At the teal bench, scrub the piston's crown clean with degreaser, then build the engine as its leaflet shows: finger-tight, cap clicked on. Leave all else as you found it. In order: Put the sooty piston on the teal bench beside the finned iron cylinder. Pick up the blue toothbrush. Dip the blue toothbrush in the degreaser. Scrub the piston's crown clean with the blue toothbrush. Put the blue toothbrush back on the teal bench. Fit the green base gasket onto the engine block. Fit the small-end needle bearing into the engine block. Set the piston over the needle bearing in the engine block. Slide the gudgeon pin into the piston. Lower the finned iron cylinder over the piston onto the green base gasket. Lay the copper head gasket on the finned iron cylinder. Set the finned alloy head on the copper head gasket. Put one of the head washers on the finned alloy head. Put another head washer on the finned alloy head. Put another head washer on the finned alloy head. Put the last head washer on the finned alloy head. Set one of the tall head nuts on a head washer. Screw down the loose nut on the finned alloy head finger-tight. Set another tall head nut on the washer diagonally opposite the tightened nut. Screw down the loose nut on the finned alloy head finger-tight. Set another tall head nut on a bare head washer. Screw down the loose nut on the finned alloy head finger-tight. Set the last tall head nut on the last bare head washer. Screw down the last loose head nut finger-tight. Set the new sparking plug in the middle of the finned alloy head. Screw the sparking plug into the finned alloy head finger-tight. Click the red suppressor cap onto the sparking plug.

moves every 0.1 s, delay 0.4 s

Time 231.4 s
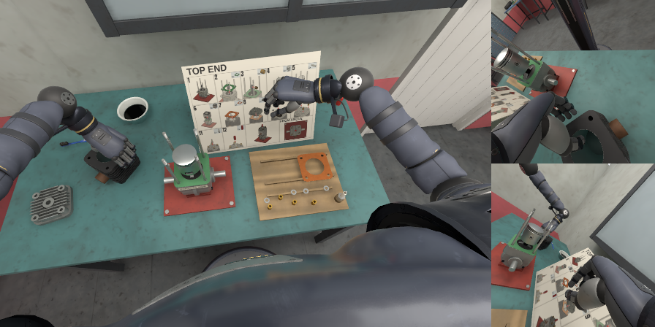C563 R516628359459590510412457523000t515537624i516557626m506543574r490540566l478539559e601605287 L398659338479597511414476545042t515481624i521425625m504425625r488424622l472422609e386585272 E484563

L500518499
L500513499
L500507500
L500503500
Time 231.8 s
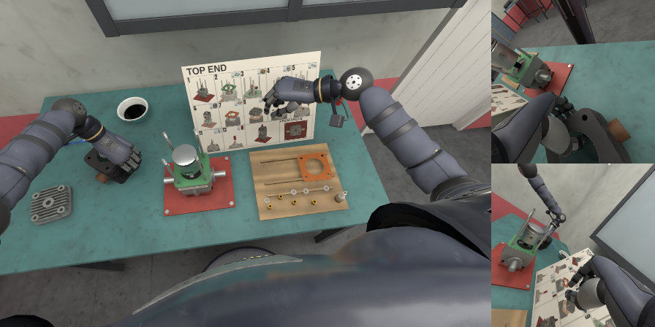C563 R516628359459591510412457523000t515537624i516557626m506543574r490540566l478539559e601605287 L399669338479597511414476545042t515481624i521425625m504425625r488424622l472422609e391589274 E484563

hold
hold
hold
Lt500495500i500505500m500505500r500505500l500506500
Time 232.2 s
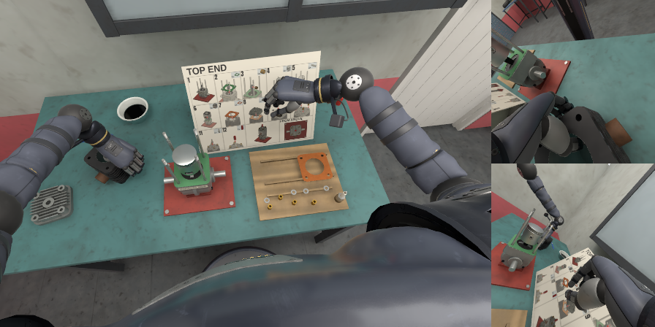C563 R516628359459590510412457523000t515537624i516557626m506543574r490540566l478539559e601605287 L398674338479597511414476545042t515481624i521425625m504425625r488424622l472422609e394591276 E484563

hold
Lt500499500i500505500m500505500r500505500l500505500
Lt500502500i500504500m500505500r500505500l500505500
Li500504500m500505500r500505500l500505500
Li500504500m500505500r500505500l500505500
Li500505500m500505500r500505500l500505500
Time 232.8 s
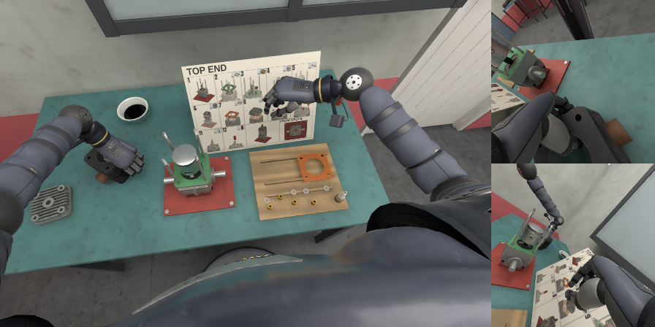C563 R516628359459590510412457523000t515537624i516557626m506543574r490540566l478539559e601605287 L398674338479597511414476545035t515478625i521428625m504429625r488428622l472427609e394591276 E484563

Li500505500m500505500r500505500l500505500
Li500505500m499500500r500505500l500505500
Lt500497500i500501500m500501499r500506500l500504500
Lt502480495i500508497m500506497r500502499
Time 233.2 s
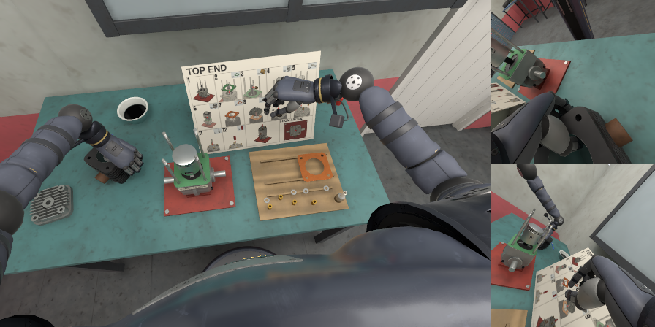C563 R516628359459590510412457523000t515537624i516557626m506543574r490540566l478539559e601605287 L399674338479597511414476545031t515480625i521433625m504435625r488434622l472433609e394591276 E484563

Lt504463487i499517493m501511495r500505498
Lt505457480i499524489m501514494r501508497
L500500500500500501500t504462483m500515494
Lt505461482i500525489m500516494r501509497l500502500
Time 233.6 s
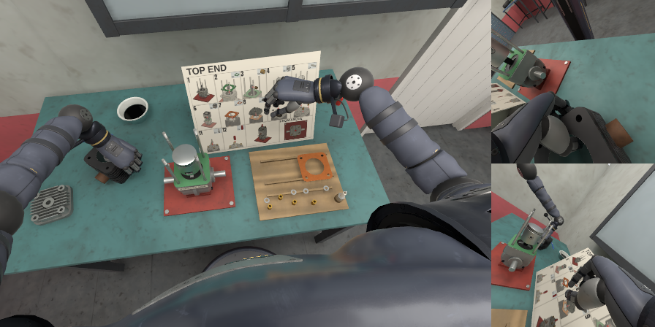C563 R516628359459590510412457523000t515537624i516557626m506543574r490540566l478539559e601605287 L399674338479597511414476545027t515479624i521437626m504437625r487439622l472440609e394591276 E484563

hold
L500500501
hold
hold
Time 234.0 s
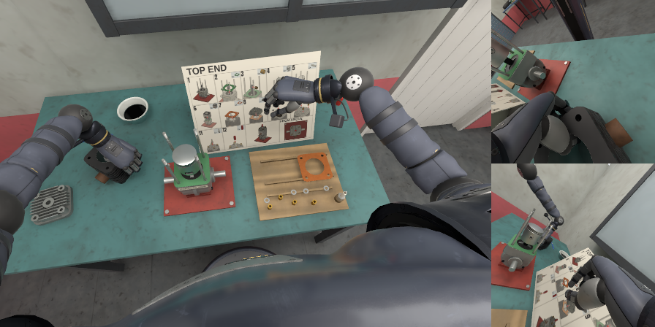C563 R516628359459590510412457523000t515537624i516557626m506543574r490540566l478539559e601605287 L399674338479597511414476546018t515472623i519439625m504438625r488439622l472440609e394591276 E484563

L499498501
L499496501
L500492501
L500487501502499502500
L501481500503499504500t504461481m501516492e485491491
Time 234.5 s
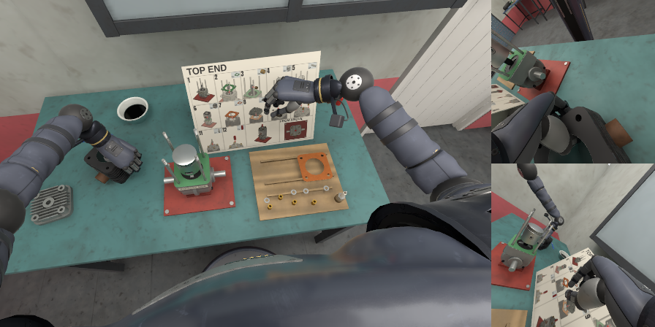C563 R516628359459590510412457523000t515537624i516557626m506543574r490540566l478539559e601605287 L399674338479597510414477546018t515472623i518439624m504439625r487440622l472442609e394591276 E484563

L501478499504500505500t505459480i502524490m501514494r501506498
L502477499504500506500
L502480499503500506500
L503478500503500505500
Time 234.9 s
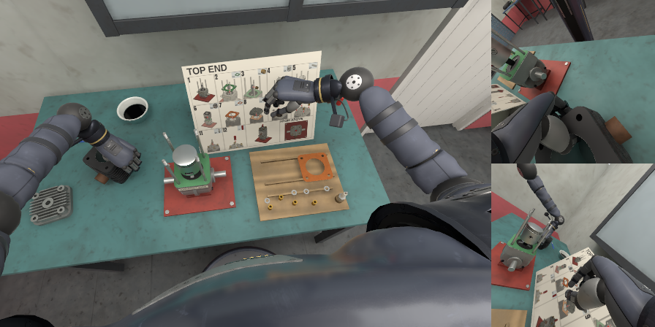C563 R516628359459591510412458523000t515537624i516557626m506543574r490540566l478539559e602605286 L399672337479597511415476546018t516471623i518438625m503438626r487440622l472442609e394590275 E484563

L503482500502500505500
R502500498
hold
L501493499
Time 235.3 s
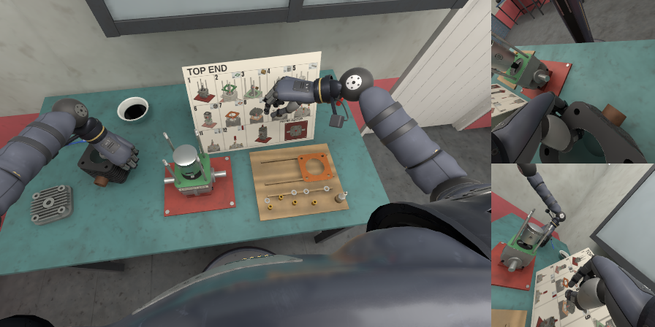C563 R516628359459591510412458523000t515537624i516557626m506543574r490540566l478539559e602605286 L399666337475596514416471545018t521468623i516434626m503437627r488443621l472442609e389588272 E484563

R501499499
hold
hold
R502499498
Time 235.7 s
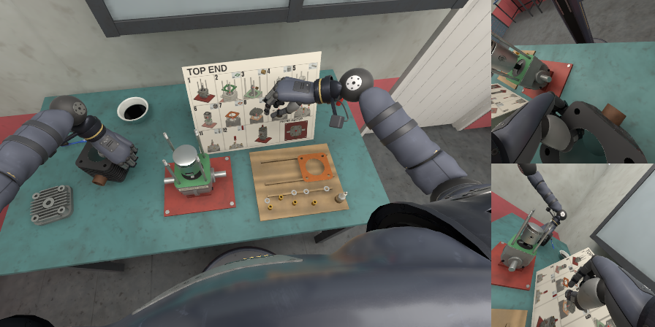C563 R517629359459591510412458523000t515537624i516557626m506543574r490540566l478539559e602605286 L399664337474595515416470545018t521468623i516434626m503437627r488443621l472442609e387587271 E484563

hold
R501499498 L502491499
R498500496497502502500 L504487499500499502500
R494502492493505505500 L507480498
R488505486486508509500 L511468498500498501500
R482506482481512513500 L515458497499497499500
